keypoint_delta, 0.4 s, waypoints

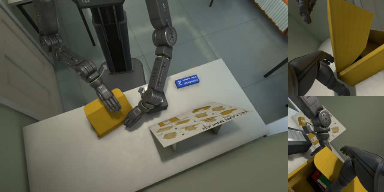R -155 817 313, 18 96 -21, 62 -27 -74, 81, tips 13 -31 89, 17 110 90, 3 110 91, -11 111 87, -26 105 69. L -64 928 260, -16 99 -4, 77 15 62, 81, tips 13 10 103, 17 -79 106, 3 -90 105, -11 -90 102, -24 -88 86. Base. Camera 1740, 0 92 39, 100 0 0

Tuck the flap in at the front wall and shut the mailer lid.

R498525498526502469519473477t499501500i500500500m500500501r500499501l500500500 L499500500501499500500499500t500501500i502498500m500500501l500500500 B500500500
